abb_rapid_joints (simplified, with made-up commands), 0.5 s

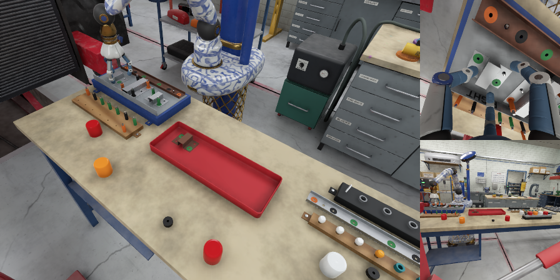R joints 0 28 -33 107 15 49 -129, 455 -208 32, -1 -7 -100, 0 100 -7, 72, tips 0 -33 147, 43 25 150, -43 25 150. Torso joints 539. Base. Camera 999 683 611, -58 -39 -71, -60 80 5
MoveAbsJ [-0.2,28.3,-32.7,106.5,15.0,48.8,-128.8], v10, fine, tool0;
g_MoveTo 72.1;
Set_thumb [0.0,-32.8,146.5];
Set_index [42.8,25.3,150.2];
Set_middle [-42.8,25.2,150.3];
Set_torso [538.6];
Set_base [0.0,0.0,0.0];

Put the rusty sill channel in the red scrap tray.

MoveAbsJ [-0.3,27.7,-32.9,106.3,14.6,49.6,-128.5], v10, fine, tool0;
g_MoveTo 98.3;
Set_thumb [0.0,-32.0,146.5];
Set_index [60.7,35.4,147.5];
Set_middle [-61.2,35.3,147.6];
Set_base [0.0,-0.1,0.0];
